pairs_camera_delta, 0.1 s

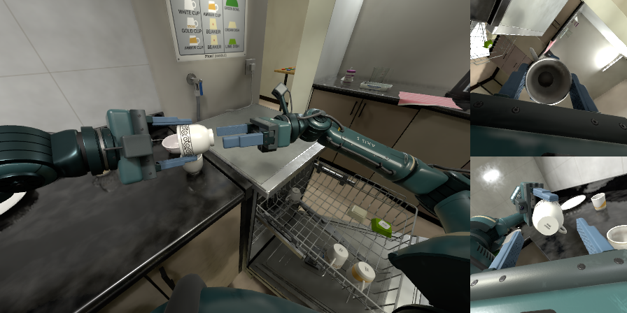R -21 -43 330, -97 14 -19, -23 -35 91, 86. L -97 -32 319, 73 -17 66, -12 -99 -12, 63. Base. Head -14 37. Camera 1224, 0 -80 -60

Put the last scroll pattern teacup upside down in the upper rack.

R: position x=-27 y=+5 z=-8 rotation rx=-1.0 ry=+0.7 rz=-0.1 | L: position x=+0 y=+0 z=+0 rotation rx=+0.0 ry=+0.0 rz=+0.0 grip=-5 | base forward=+0 left=+0 turn_left=+0.0 | head pan=+0.1 tilt=+0.0
